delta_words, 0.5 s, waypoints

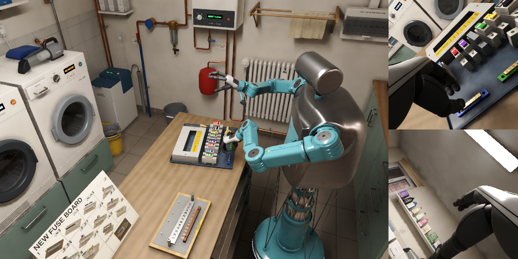R 86 720 1437, -95 22 23, -28 -91 -29, 96, tips 15 -12 123, 21 106 124, 4 106 125. L 175 1091 1296, 1 100 0, 98 -1 -21, 17, tips 15 -32 124, 21 -63 125, 4 -65 125. Base. Camera 2014, -2 58 81, 100 3 0

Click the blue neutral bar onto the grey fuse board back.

R away 1t500500500i500500500m500500500 L down 54 tipleft 1 open 4t500503500i500498501m500500500 B500500500
